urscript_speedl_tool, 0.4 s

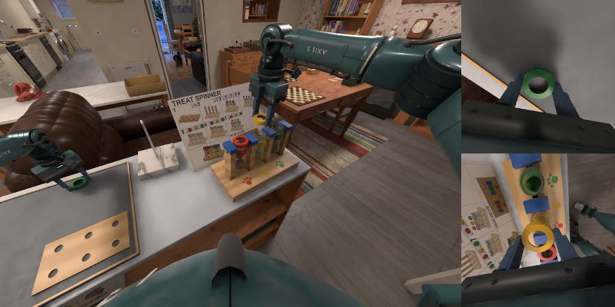R 102 255 457, -3 100 1, 53 3 -85, 52. L -593 485 367, 1 100 1, -50 2 -86, 52. Base. Camera 1346, 0 67 74, 100 0 0

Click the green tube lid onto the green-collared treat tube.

speedl(in_tool([0.008, 0.022, 0.068, 0.28, -0.30, 0.04]), a=5) # right
rq_move(157) # right
speedl(in_tool([0.000, 0.000, 0.000, 0.00, 0.00, 0.00]), a=5) # left
rq_move(156) # left
set_base([0.000, 0.000, 0.000])
